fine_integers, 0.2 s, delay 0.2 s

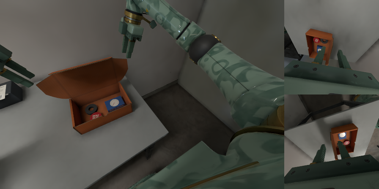R 604 -202 235, 1 31 -95, -100 2 0, 40. L 614 169 235, -2 -31 -95, 100 -3 -1, 40. Base. Camera 170 -37 500, 55 -31 -77, -49 -87 0
60432,-20165,23540,-20265,20698,3270,4008,61424,16878,23526,20798,20292,-3407,3994,0,0,0

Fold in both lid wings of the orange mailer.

60439,-20186,23503,-20256,20700,3261,4008,61456,16717,23434,20784,20287,-3375,3994,1,7,0
